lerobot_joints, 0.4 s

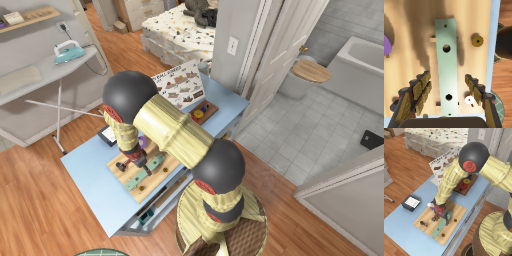R joints -14 13 44 104 1 19 100, 454 112 65, -1 0 -100, -100 -7 1, 78. Torso joints 347. Base. Camera 29 145 966, 41 -39 -83, -68 -73 0
{"j1.pos": -14.5, "j2.pos": 13.2, "j3.pos": 43.9, "j4.pos": 103.9, "j5.pos": 0.8, "j6.pos": 19.1, "j7.pos": 99.6, "grip.pos": 59, "t1.pos": 346.7, "forward.pos": 0.0, "left.pos": 0.0, "turn_left.pos": 0.0}

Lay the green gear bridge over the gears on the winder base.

{"j1.pos": -14.6, "j2.pos": 13.4, "j3.pos": 44.0, "j4.pos": 103.7, "j5.pos": 0.8, "j6.pos": 19.1, "j7.pos": 99.8, "grip.pos": 47, "t1.pos": 346.7, "forward.pos": 0.0, "left.pos": 0.1, "turn_left.pos": 0.0}
